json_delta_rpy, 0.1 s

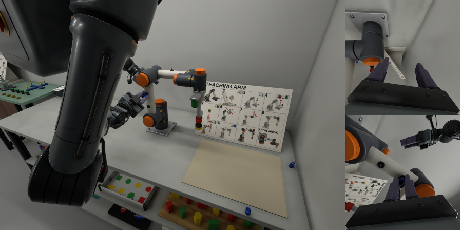R 313 84 263, 97 25 -1, -17 69 70, 17. L 517 223 218, 36 -66 -65, 93 24 27, 72. Base. Camera -170 -490 585, 66 55 -51, 62 -78 -5

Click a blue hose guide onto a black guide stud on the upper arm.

{"right": {"position": {"x": 1.7, "y": 0.8, "z": 0.0}, "grip": 0.00}}
